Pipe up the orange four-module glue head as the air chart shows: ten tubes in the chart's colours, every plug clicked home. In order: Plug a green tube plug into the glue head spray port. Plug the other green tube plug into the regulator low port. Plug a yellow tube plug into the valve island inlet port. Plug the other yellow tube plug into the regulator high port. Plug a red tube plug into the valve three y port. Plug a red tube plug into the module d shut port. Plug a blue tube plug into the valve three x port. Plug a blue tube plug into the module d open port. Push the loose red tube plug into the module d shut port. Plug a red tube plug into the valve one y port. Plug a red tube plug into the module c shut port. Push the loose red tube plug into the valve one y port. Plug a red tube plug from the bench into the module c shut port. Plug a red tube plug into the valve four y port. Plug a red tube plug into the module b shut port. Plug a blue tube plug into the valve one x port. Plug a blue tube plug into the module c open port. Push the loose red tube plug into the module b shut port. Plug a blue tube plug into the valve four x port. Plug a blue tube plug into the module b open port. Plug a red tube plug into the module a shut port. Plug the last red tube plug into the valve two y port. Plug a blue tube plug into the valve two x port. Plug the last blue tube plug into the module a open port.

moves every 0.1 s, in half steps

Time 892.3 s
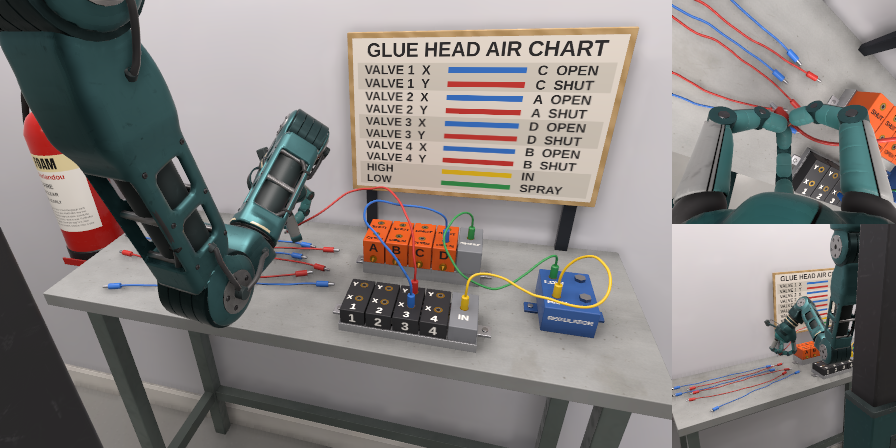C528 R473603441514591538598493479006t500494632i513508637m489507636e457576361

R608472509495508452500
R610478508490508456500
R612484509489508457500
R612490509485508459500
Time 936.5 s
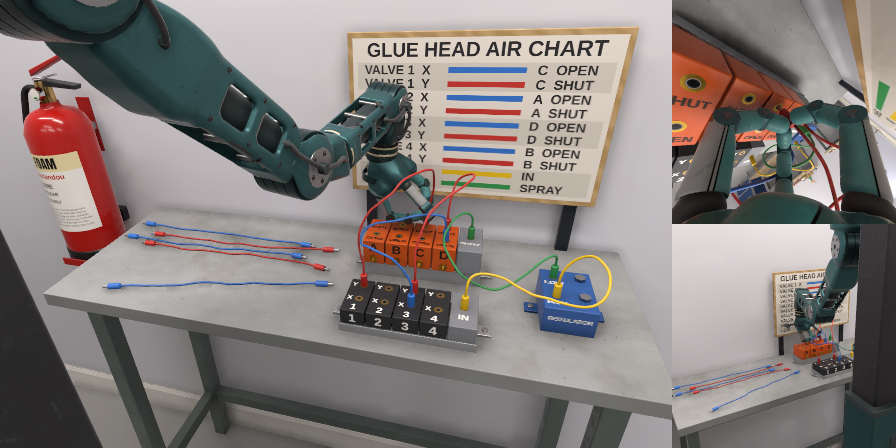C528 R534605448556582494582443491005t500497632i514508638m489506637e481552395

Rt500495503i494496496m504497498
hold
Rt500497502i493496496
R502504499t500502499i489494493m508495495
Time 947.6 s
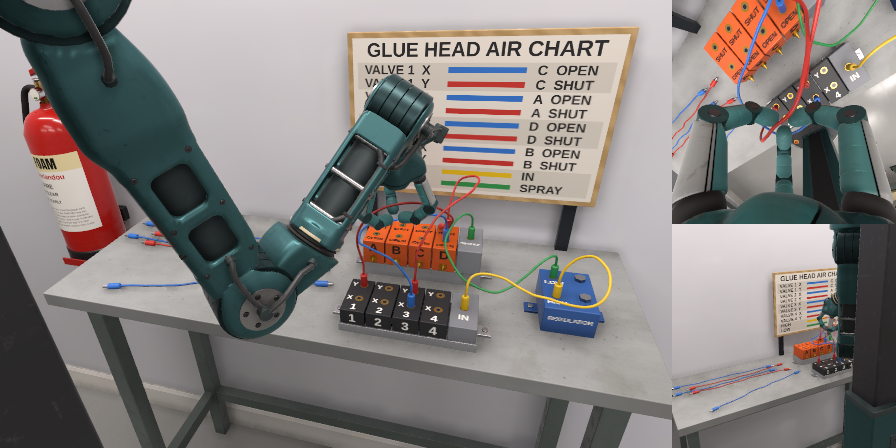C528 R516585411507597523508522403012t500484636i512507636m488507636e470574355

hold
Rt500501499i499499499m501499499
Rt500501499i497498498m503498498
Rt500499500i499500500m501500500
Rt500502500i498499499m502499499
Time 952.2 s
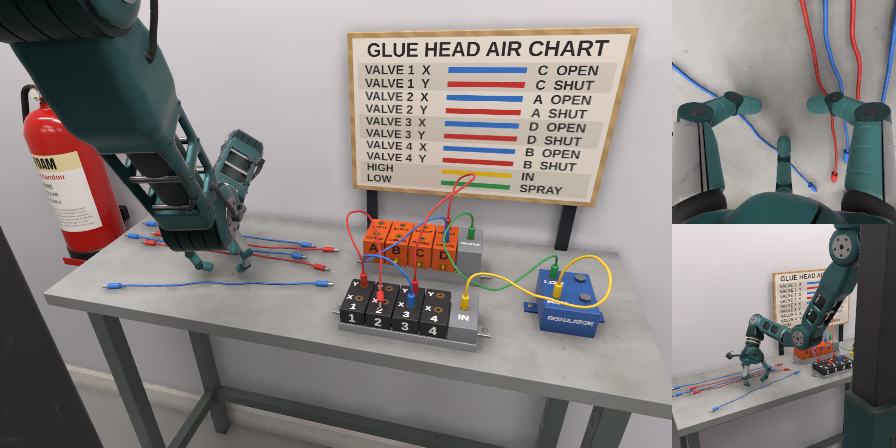C528 R434626447502600504592497539060t500462645i534519645m467519645e449567385

Rt500498502
Rt500498501
Rt500499500
hold
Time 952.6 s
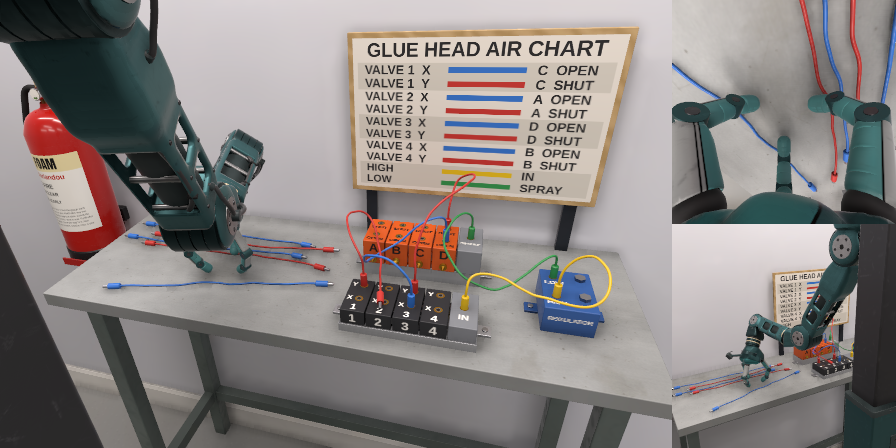C528 R434626447502600504592497539062t500460646i534520646m466520646e449567385

R500498500
R500472500
R500440500
R500446500
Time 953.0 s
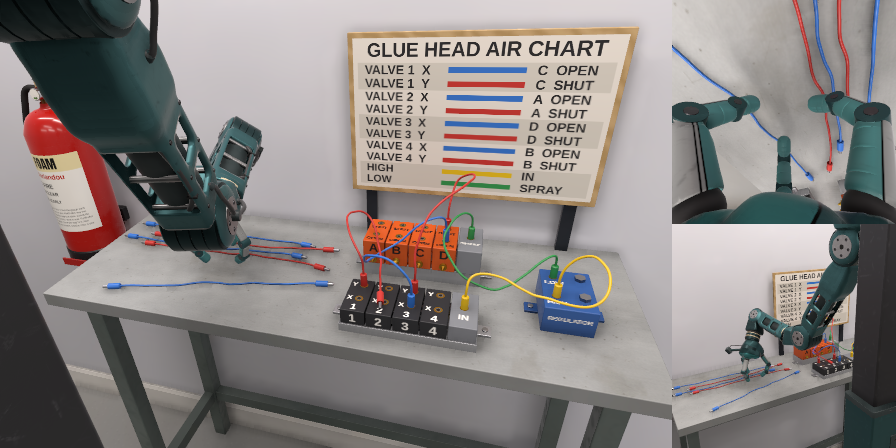C528 R434618447502600505592497539062t500461646i534520646m466520646e449567386

R500476500
hold
hold
R500484500511502500500t500501499i499499498m502499498
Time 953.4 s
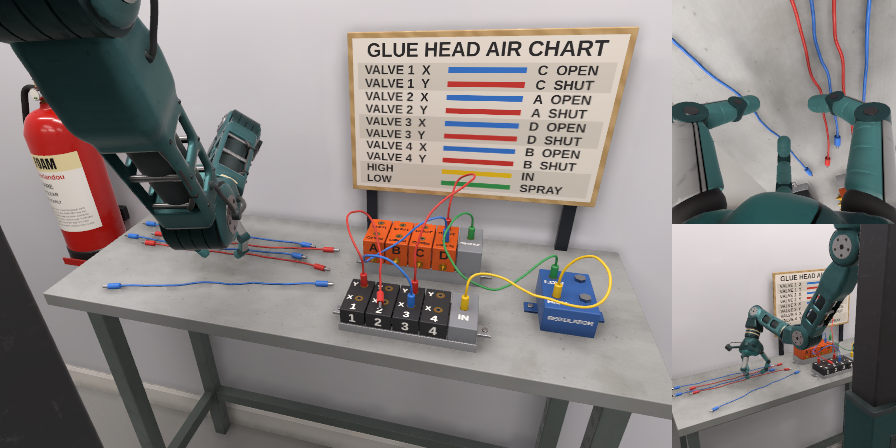C528 R434617448502600505592497539062t500461646i534520646m466520646e449566386

R505462496526506500500t500506494i494496491m506496491
R518432492539520499500t500511492i495497496m505497496
R534412488543538499500t500505498i497498500m503498500
R559408486538554503500t500497502i499500498m500500498
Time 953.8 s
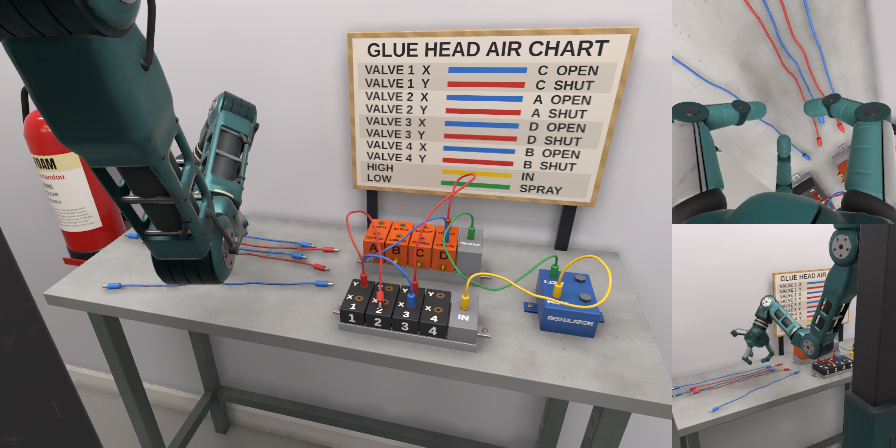C528 R439602447506595531598488519049t500469640i529517642m471517642e449572374

R580418484529564507500t500498498i498499495m502499495
R598436485520570511500i498499495
R609452485514572512500t500503495i498499498m503498498
R617466484507572517500t500503498i497498500
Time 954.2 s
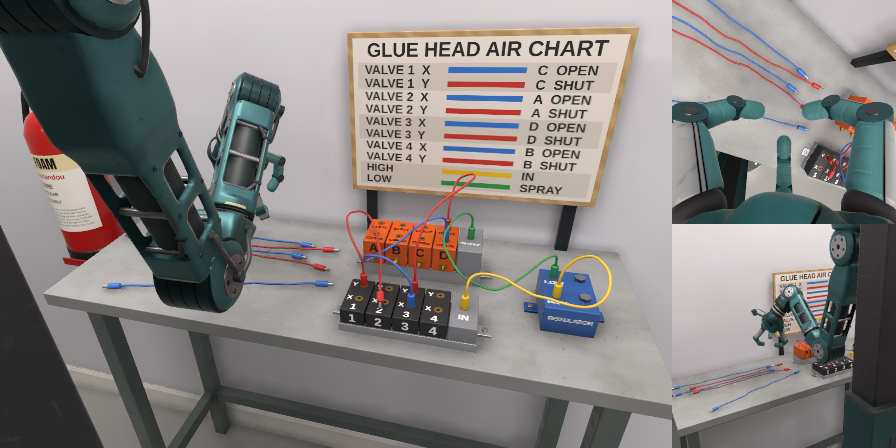C528 R457590444514591539597495475046t500467638i527516637m473516636e453575365

R619476483503572518500t500503499
R619486483500574522500
R619494483500574526500t500498501i499499499m501499499
R610502484498572531500t500502499i496498498m504497498
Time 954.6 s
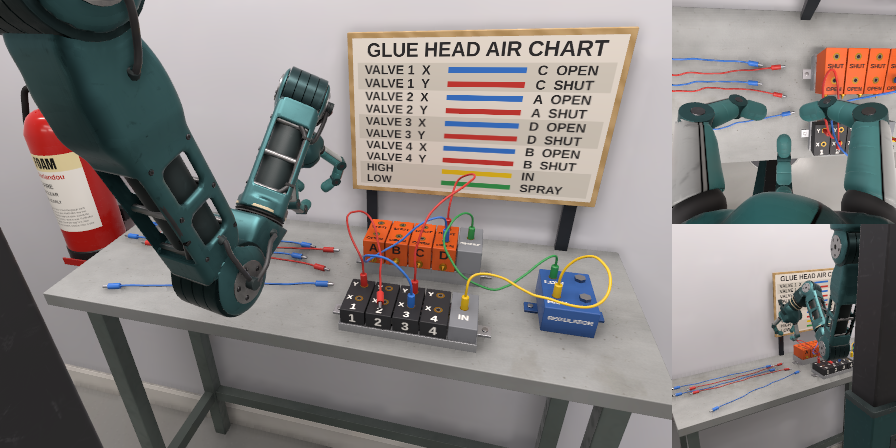C528 R484586440516594530566512426041t500469637i524514637m475514636e459575364

R597508488497568534500t500502500i500500499m501500500
R568514491496554528500
R539518495496536521500i502501501
R516526496498518510500
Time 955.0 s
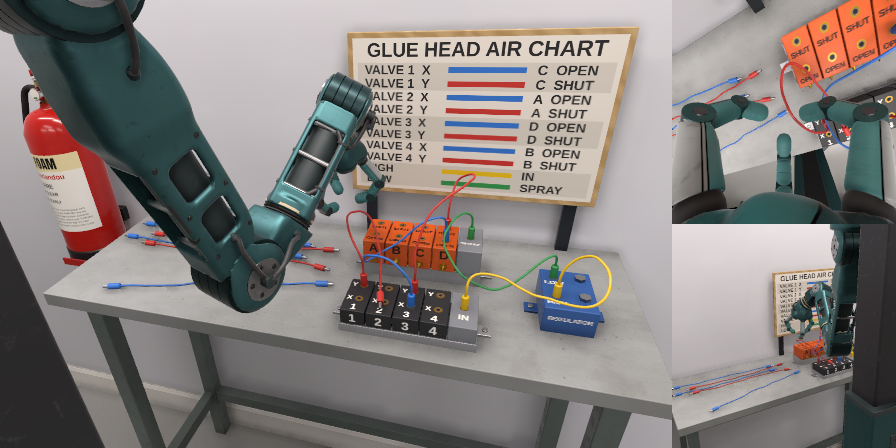C528 R497590438506597523534519408039t500472637i524514636m476514637e465573365

R504534498499506503500
R499540498
R500540500
R500540500
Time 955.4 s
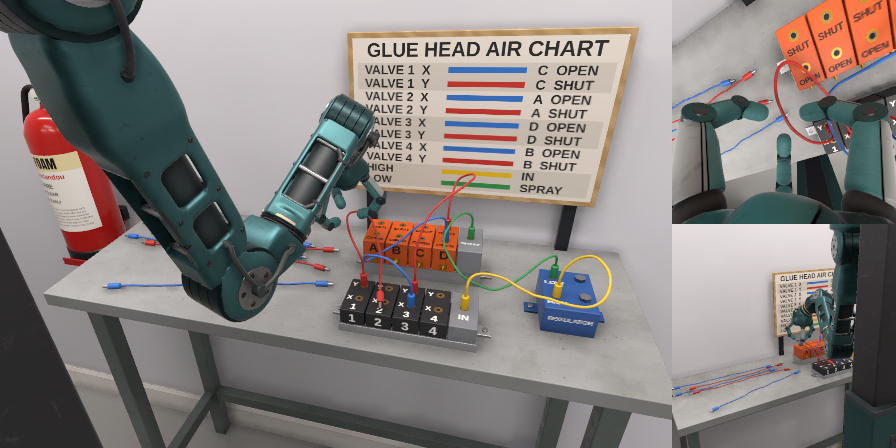C528 R497598438506597522533519407039t500472637i524514636m476514637e463575362

R500538500t500503500i498499500m503499500
R500524500t500506500i496497500m504497500
R500508500
Rt500504500i496497500m505497500
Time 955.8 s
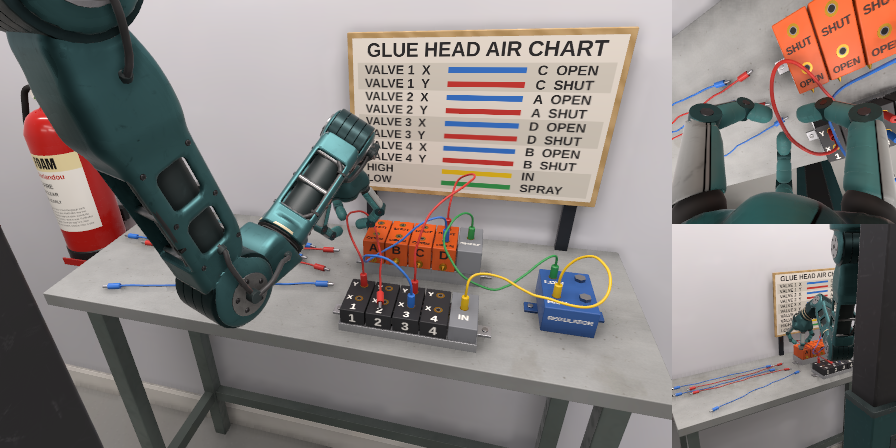C528 R497602438507597522533519407030t500477637i521512636m480512637e462575360

Rt500503500i496497500m505497500
Rt500503500i496497500
Rt500503500i496497500m505497500
Rt500504500i496497500m505497500
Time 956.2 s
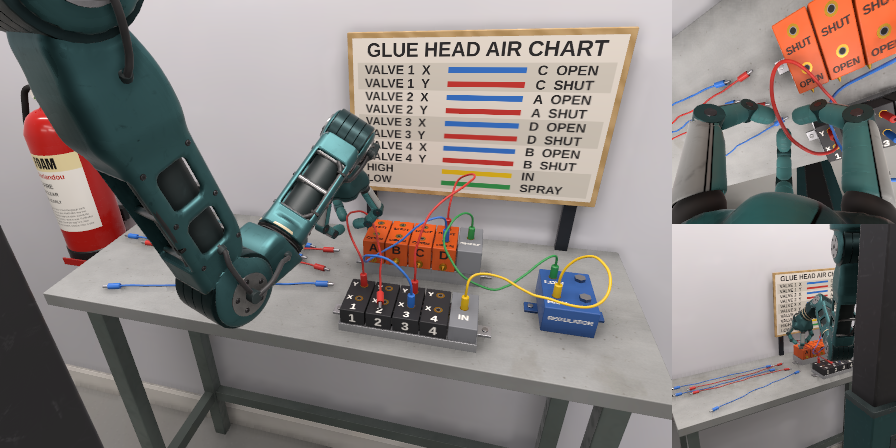C528 R497602438507597523533519407020t500481637i516509637m485509637e462575360

Rt500504500i496497500
Rt500504500i496497500m505497500
Rt500505500i495497500m505497500
Rt500505500i495497500m505497500
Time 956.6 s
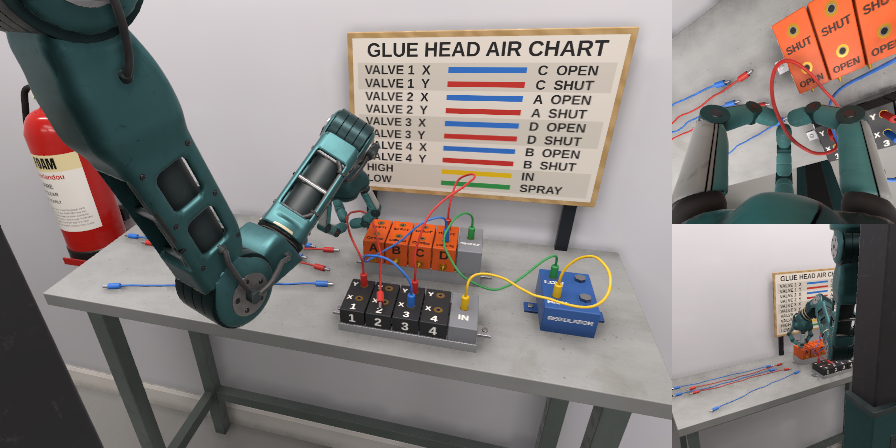C528 R497602437507597523533519407009t500486637i511506637m490506637e462575360

Rt500505500i495497500m505497500
Rt500505500i495497500m505497500
Rt500505500i495497500
Rt500505499m503498499
Rt500502498i497498497m504498497
